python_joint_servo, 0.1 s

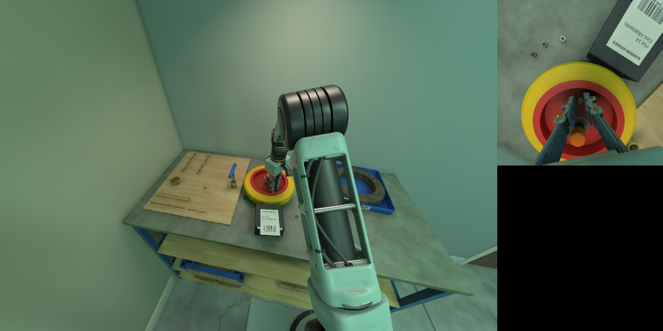R joints -26 41 -16 92 13 48 132, 554 134 988, 1 0 -100, -79 61 -1, 19. Torso joints 449. Base. Camera 3 151 1594, 74 14 -65, 19 -98 0
arm.servo_j([-0.445, 0.715, -0.273, 1.610, 0.233, 0.843, 2.308])
arm.gripper.move(0.019)
torso.move(0.449)
base.move(0.000, 0.000, 0.000)

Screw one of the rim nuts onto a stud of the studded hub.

arm.servo_j([-0.364, 0.703, -0.159, 1.612, 0.137, 0.831, 1.897])
